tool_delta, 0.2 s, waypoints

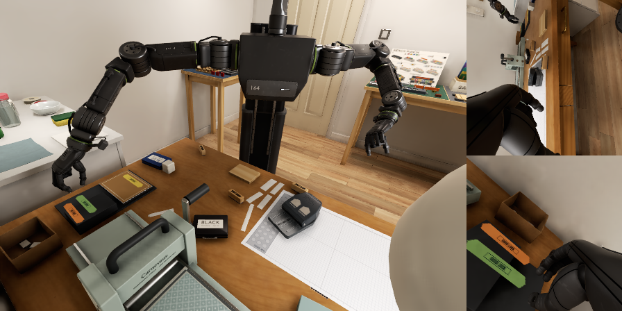R -465 452 526, 0 100 1, -65 1 -76, 24, tips 13 21 105, 20 58 105, 5 57 105, -8 34 55, -18 33 50. L 548 398 699, 16 82 -55, 96 0 28, 48, tips 13 2 105, 12 -81 105, 5 -37 63, -8 -34 55, -18 -33 50. Base. Camera 520, 2 53 85, 100 -4 0

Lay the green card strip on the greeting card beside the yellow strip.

R501502502499501499500t500500500i500499500m500500500r500500499l500500500 L500500500500500500500t500500500i500501501m500500500r500500500l501500500 B500500500
